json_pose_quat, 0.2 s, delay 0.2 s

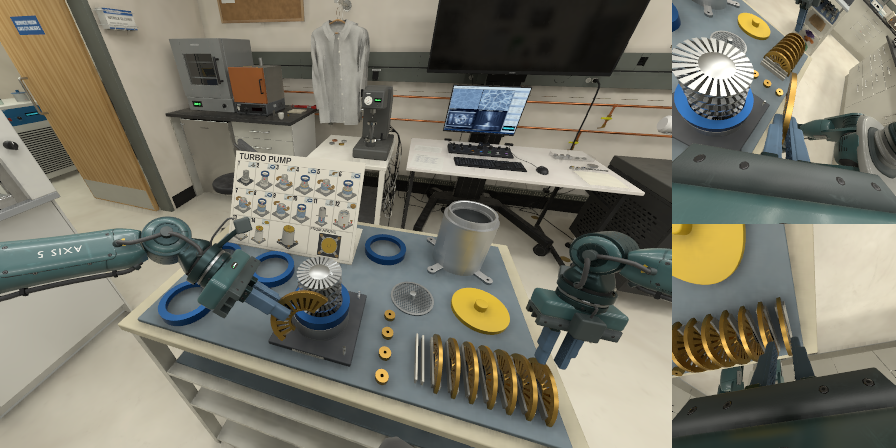R 429 -312 93, -27 4 -96, -8 -100 -2, 21. L 367 161 184, 0 -81 -58, -94 -21 28, 7. Base. Head 11 34. Camera 116 18 548, 81 16 -57, 20 -98 0
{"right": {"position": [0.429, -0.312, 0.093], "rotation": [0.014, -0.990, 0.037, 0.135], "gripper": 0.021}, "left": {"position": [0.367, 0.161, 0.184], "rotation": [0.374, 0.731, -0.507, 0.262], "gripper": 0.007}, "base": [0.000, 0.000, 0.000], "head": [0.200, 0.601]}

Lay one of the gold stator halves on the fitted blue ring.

{"left": {"position": [0.394, 0.228, 0.174], "rotation": [0.524, 0.774, -0.285, 0.213], "gripper": 0.000}}
